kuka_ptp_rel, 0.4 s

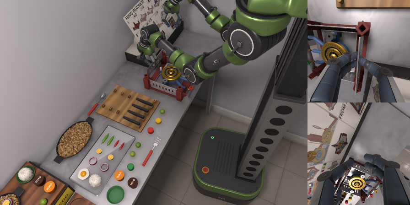R joints 25 6 114 28 -89 140, 507 -361 1071, 2 0 -100, -93 -37 -2, 25, tips 0 -21 145, 12 21 146, -12 21 147. L joints -35 28 67 -10 -70 -156, 561 -104 978, -21 3 -98, 96 -20 -21, 0, tips 0 7 144, 12 -7 146, -12 -6 146. Torso joints 786. Base. Camera 134 847 2011, 26 -54 -80, -95 -31 -9

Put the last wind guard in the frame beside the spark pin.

R: GRIP(25.8)
L: PTP_REL {A1 0.03, A2 0.05, A3 -0.75, A4 -0.04, A5 0.70, A6 0.11}
